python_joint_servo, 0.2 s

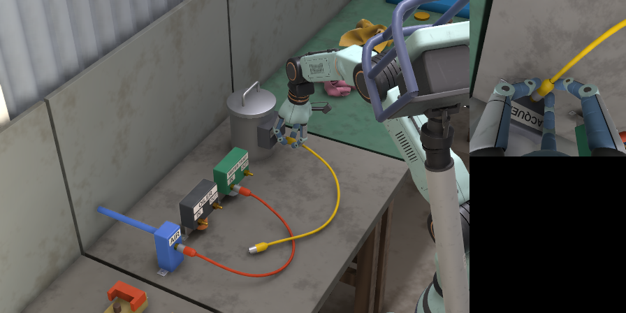R joints 28 28 79 12 53 -131, 544 -260 79, 16 -1 -99, -13 99 -3, 22, tips 0 -21 146, 16 11 146, -13 11 146. Torso joints 86. Base. Camera -289 1318 1347, 44 -67 -60, -86 -51 -5
arm.servo_j([0.486, 0.496, 1.379, 0.215, 0.924, -2.287])
arm.gripper.move(0.022)
arm.move_thumb(0.000, -0.021, 0.146)
arm.move_index(0.016, 0.011, 0.146)
arm.move_middle(-0.013, 0.011, 0.146)
torso.move(0.086)
base.move(0.000, 0.000, 0.000)

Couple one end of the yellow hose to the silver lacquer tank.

arm.servo_j([0.490, 0.475, 1.396, 0.215, 0.928, -2.290])
arm.gripper.move(0.044)
arm.move_thumb(0.000, -0.038, 0.146)
arm.move_index(0.031, 0.019, 0.146)
arm.move_middle(-0.031, 0.019, 0.146)
